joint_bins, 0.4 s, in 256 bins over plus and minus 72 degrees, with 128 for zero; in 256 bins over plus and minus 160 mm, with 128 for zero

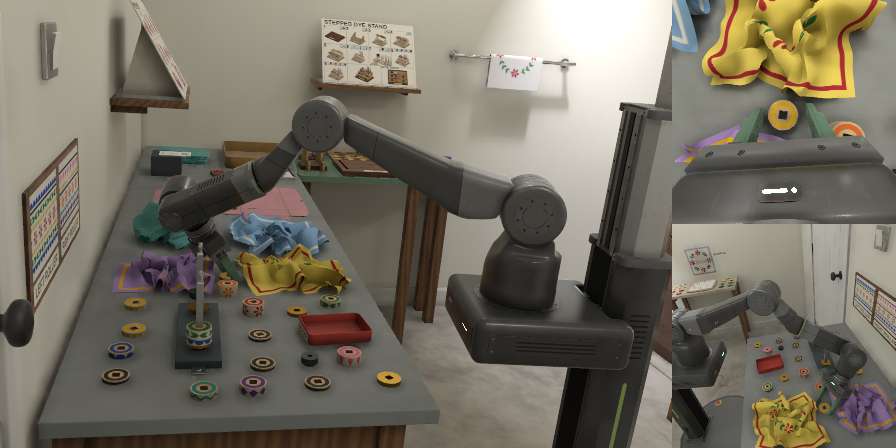R joints 12 80 38 -20 88 -34, 648 -260 20, -48 -25 -84, -46 89 0, 62. Torso joints 482. Base. Camera 530 1231 592, -8 -96 -28, -100 6 8

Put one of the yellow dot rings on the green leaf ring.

128 128 128 128 128 128 143 128 128 128 128
